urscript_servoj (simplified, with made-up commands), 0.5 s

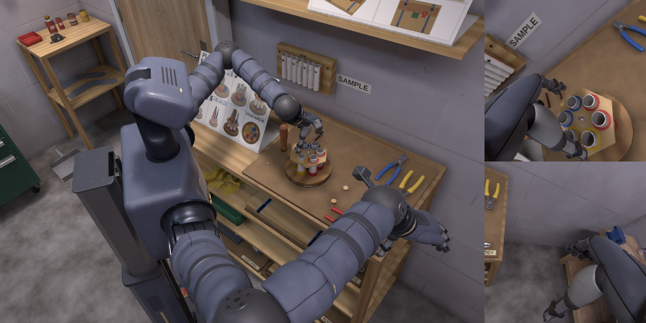R joints -11 126 18 115 100 -49 42, 505 -328 306, 0 0 -100, 100 0 0, 96, tips 15 -12 123, 21 106 124, 4 106 125, -13 107 122, -28 104 102. L joints 103 45 -105 121 60 -91 107, 511 197 163, 0 0 -100, -86 -51 0, 96, tips 15 12 123, 24 -104 125, 6 -106 126, -10 -41 66, -21 -39 60. Torso joints 714. Base. Camera 113 -656 1004, 13 70 -70, 96 -27 -9
right: servoj([-0.1997, 2.2071, 0.3220, 1.9990, 1.7495, -0.8557, 0.7329])
right: rq_move(0)
right: set_thumb([0.015, -0.012, 0.123])
right: set_index([0.021, 0.106, 0.124])
right: set_middle([0.004, 0.106, 0.125])
right: set_ring([-0.013, 0.107, 0.122])
right: set_little([-0.028, 0.104, 0.102])
left: servoj([1.8026, 0.7910, -1.8270, 2.1149, 1.0412, -1.5960, 1.8716])
left: rq_move(0)
left: set_thumb([0.015, 0.012, 0.123])
left: set_index([0.024, -0.104, 0.125])
left: set_middle([0.006, -0.106, 0.126])
left: set_ring([-0.010, -0.041, 0.066])
left: set_little([-0.021, -0.039, 0.060])
set_torso([0.714])
set_base([0.000, 0.000, 0.0000])

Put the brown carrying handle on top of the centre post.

right: servoj([-0.2008, 2.2062, 0.3217, 1.9976, 1.7497, -0.8552, 0.7311])
left: servoj([1.8335, 0.9602, -1.8176, 2.1902, 1.0387, -1.5837, 1.7703])
left: rq_move(82)
left: set_thumb([0.015, -0.010, 0.125])
left: set_index([0.024, -0.089, 0.125])
left: set_middle([0.006, -0.086, 0.126])
left: set_ring([-0.010, -0.041, 0.065])
set_base([0.000, 0.000, -0.0002])
